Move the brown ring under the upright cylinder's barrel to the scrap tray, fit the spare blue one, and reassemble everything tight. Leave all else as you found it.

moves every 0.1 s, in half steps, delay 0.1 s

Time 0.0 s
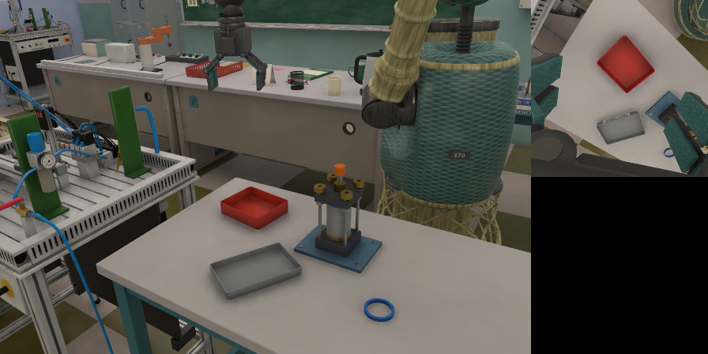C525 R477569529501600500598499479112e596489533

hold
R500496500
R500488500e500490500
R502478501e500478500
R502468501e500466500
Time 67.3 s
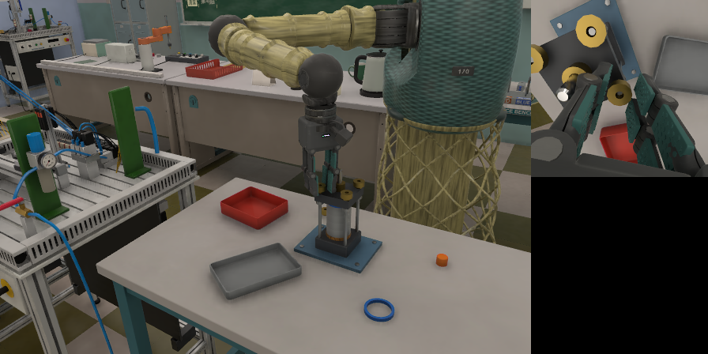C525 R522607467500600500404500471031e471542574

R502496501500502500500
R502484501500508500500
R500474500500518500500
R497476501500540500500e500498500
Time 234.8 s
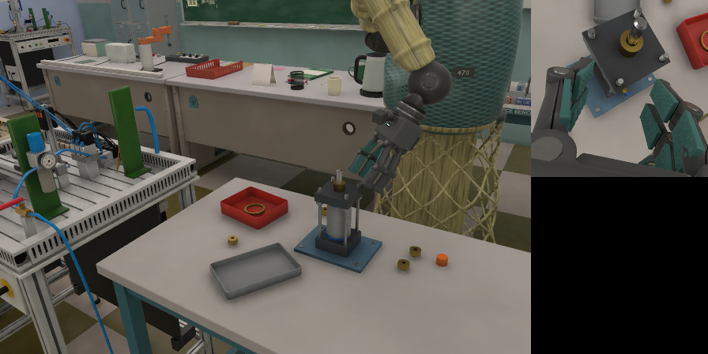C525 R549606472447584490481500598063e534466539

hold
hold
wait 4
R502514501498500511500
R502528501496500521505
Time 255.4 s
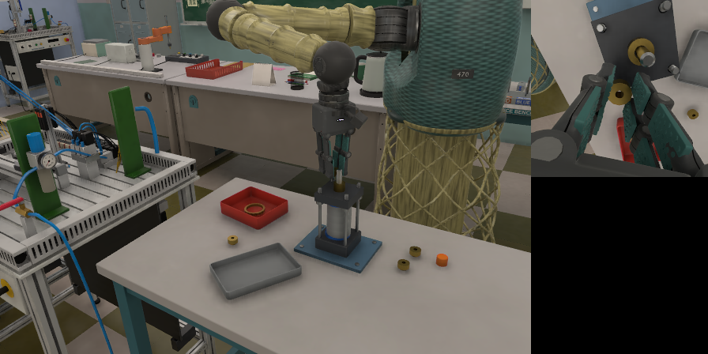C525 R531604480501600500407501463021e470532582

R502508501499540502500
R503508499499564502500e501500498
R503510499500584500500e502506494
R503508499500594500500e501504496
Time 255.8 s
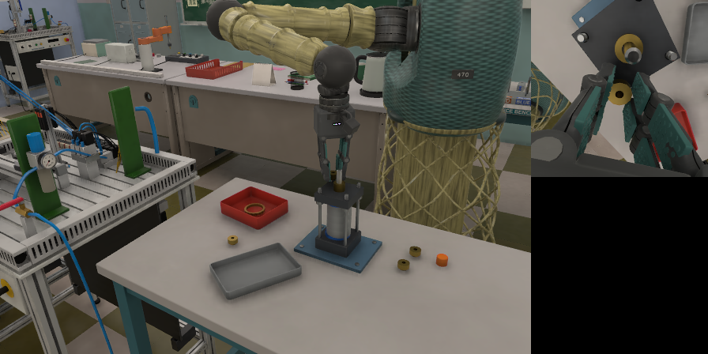C525 R531606480500600500400500509021e470532581

R503502499500598500500e501496498
R503502499500600500500
R503502499500600500500e501500498
R501502498500610500500
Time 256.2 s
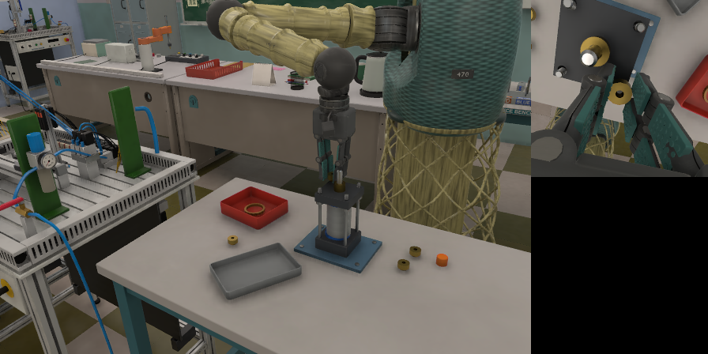C525 R531606480500600499425500566022e470531581

R501502498501602498500
R501502498501602498500e501498498
R501502498500600500500
R501502498500600500500e500498500
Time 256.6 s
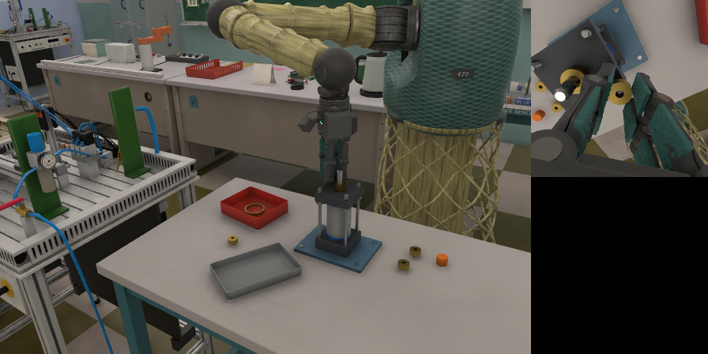C525 R531606480500600500492500600022e470531581

R501502498500600500500
R501502498500600500500e500498500
R503502499500600500500
R501502498501602498500e501498498
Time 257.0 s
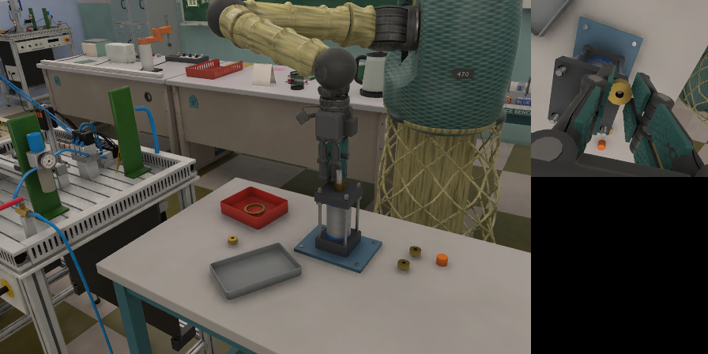C525 R531606480500600499569501573022e470530581

R501502498501604498500
R503502499500602500500e500498500
R503502499500598500500
R503502499501600498500e500500500
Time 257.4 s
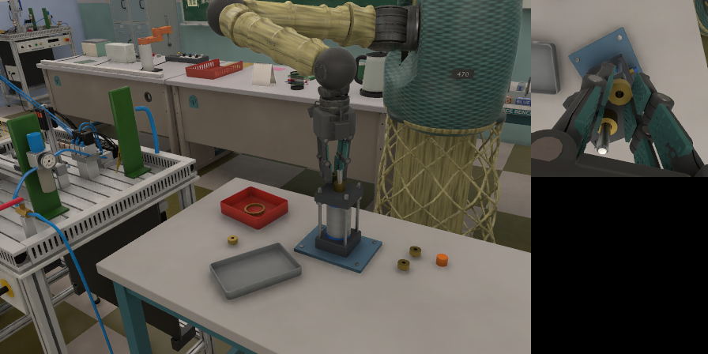C525 R531606480500600500600500504022e471528581

R503502499500600500500
R503502499500600500500e500500500
R503502499501600498500
R501502498500604500500e499498502
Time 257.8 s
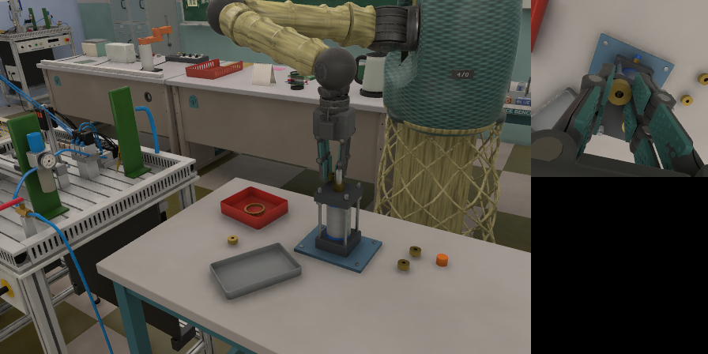C525 R531606480500600500579500438022e471528581

R501502498500610500500
R501502498500604500500e500498500
R501502498500600500500
R501502498500590500500e500500500
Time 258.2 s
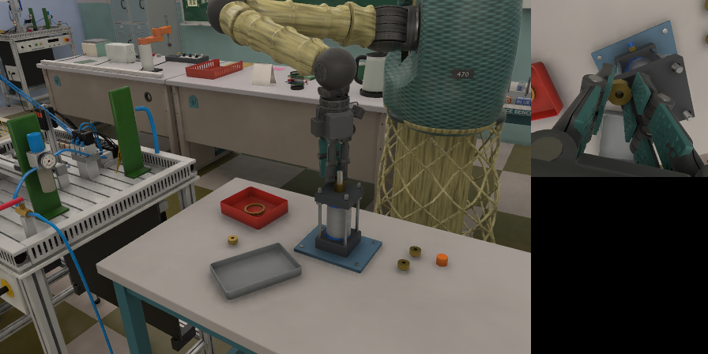C525 R531606480500600500520500402022e471527581

R501502498500574500500
R501502498500544500500
R501502498500518500500
hold
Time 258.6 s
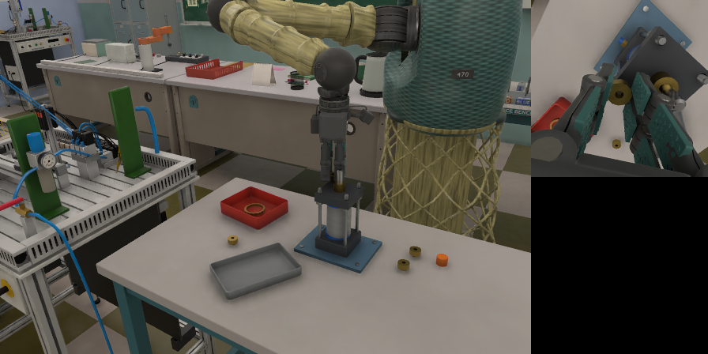C525 R531607480500600500475500403022e471527580

hold
R501502498500498500510
R501502498500498500509
hold
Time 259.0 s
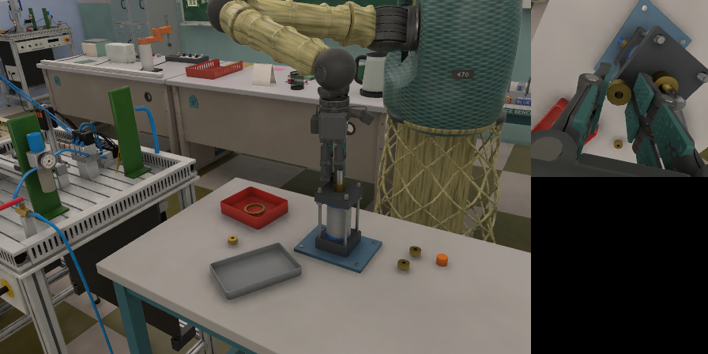C525 R531607480500600500475500403031e471527580

R502498501
hold
R502488501500496500500
R500476500500488500500
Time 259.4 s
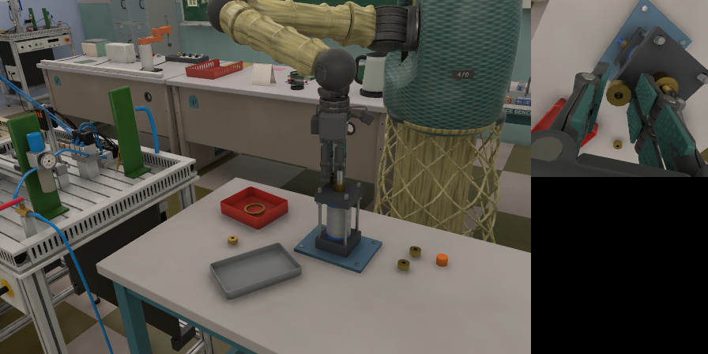C525 R532607480500600500475500403031e471527580

R501474503500470500500
R501480506500448500500e497500508
R500488507500424500500e495506511
R499496509500406500500e496506509
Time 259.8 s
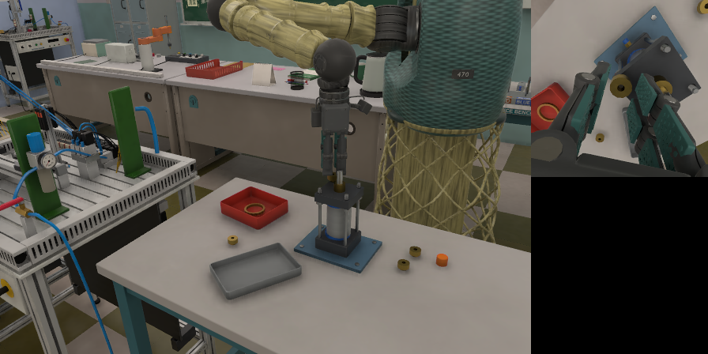C525 R531602481500600500505500400031e471526582

R501500506500398500500e497508505
R502498501500398500500
R503500499500396500500e499508497
R503500499500396500500
